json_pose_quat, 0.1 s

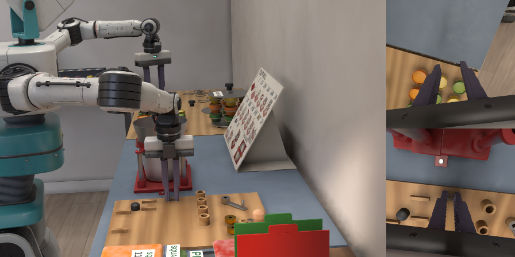R 411 -214 20, 0 0 -100, 97 -23 0, 14. L 491 409 178, 1 0 -100, -98 -22 -1, 40. Base. Camera 150 -1562 571, 23 94 -26, 97 -25 -4
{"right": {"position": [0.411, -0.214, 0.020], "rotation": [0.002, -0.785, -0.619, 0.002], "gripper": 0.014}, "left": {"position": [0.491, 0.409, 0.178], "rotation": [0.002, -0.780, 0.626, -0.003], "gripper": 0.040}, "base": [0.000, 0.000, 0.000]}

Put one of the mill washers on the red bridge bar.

{"right": {"position": [0.410, -0.215, 0.018], "rotation": [0.001, -0.784, -0.621, 0.002], "gripper": 0.000}, "left": {"position": [0.492, 0.408, 0.178]}}
